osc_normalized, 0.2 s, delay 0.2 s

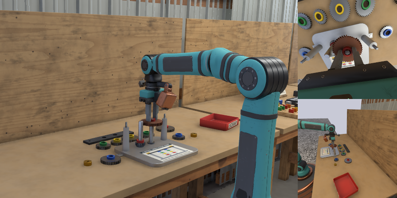R 581 -122 128, 0 0 -100, -2 -100 0, 30. Camera -459 1051 525, 66 -73 -20, -74 -67 3

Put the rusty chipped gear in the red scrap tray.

[0.003, -0.002, 0.038, -0.010, -0.001, 0.669, 1.00]
